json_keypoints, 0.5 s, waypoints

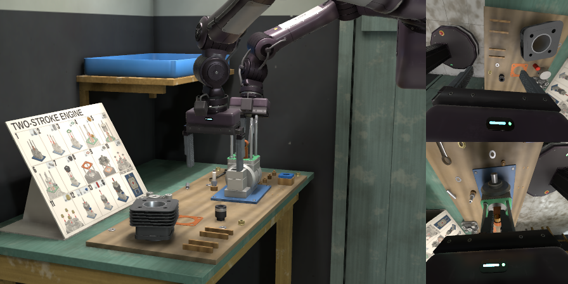R 564 -215 162, -2 36 -93, -100 -5 0, 15. L 504 215 183, 0 -10 -99, 100 -2 0, 106. Base. Camera 28 1515 475, 34 -92 -17, -94 -35 0
{"right": {"points": [566.4, -258.0, 273.5, 581.5, -214.1, 161.6, 546.9, -215.8, 161.6]}, "left": {"points": [504.0, 227.1, 302.0, 566.7, 213.6, 182.6, 440.5, 215.7, 182.8]}, "base": [0.0, 0.0, 0.000]}

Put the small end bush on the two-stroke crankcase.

{"right": {"points": [566.2, -251.6, 273.7, 588.8, -207.2, 161.7, 539.3, -209.6, 161.7]}, "left": {"points": [504.1, 227.0, 302.0, 566.8, 213.6, 182.5, 440.6, 215.6, 182.7]}, "base": [-0.1, 0.0, 0.000]}
